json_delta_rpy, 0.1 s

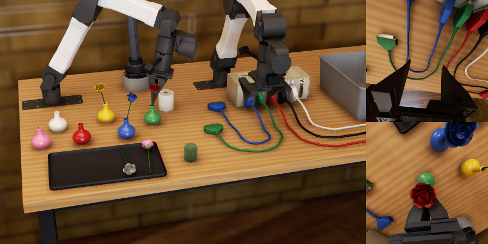R 293 -2 882, 10 -22 -97, -40 -90 16, 2. L 398 296 907, -6 0 -100, -2 100 0, 75. Camera 1828 -329 1647, -85 23 -47, 26 96 0

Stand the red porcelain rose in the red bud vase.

{"right": {"position": {"x": -1.9, "y": -0.1, "z": 7.6}, "rotation": {"roll": 0.8, "pitch": -3.3, "yaw": 0.3}, "grip": 0.00}}
